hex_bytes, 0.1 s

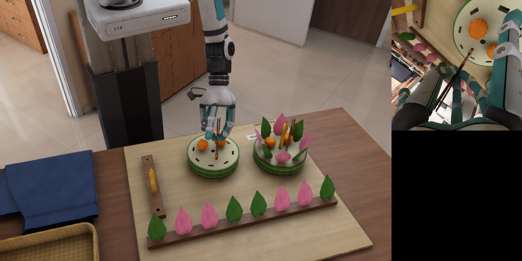R 61 668 724, -2 82 -57, 100 4 2, 7, tips 0 -9 148, 108 -35 133, 8 10 147, -7 10 147, -113 -36 129. Base. Camera 818, 0 67 75, 100 1 0

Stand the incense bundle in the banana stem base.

81A7FD821800800800FFF800800800800800800800800800800800800800800800800800800
